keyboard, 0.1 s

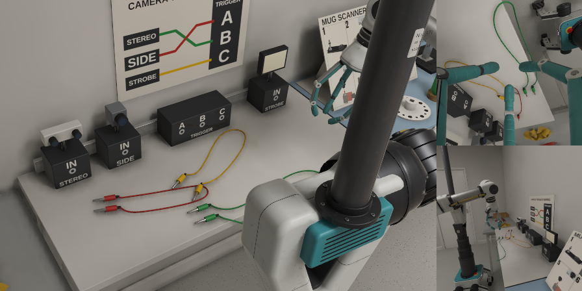R 317 760 1051, -30 95 -6, -34 -16 -93, 34, tips 0 -23 200, 20 11 200, -20 11 200. Camera 995, 4 64 77, 100 -7 0

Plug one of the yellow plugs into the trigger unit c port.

> a21 f18 w2 q4 j1
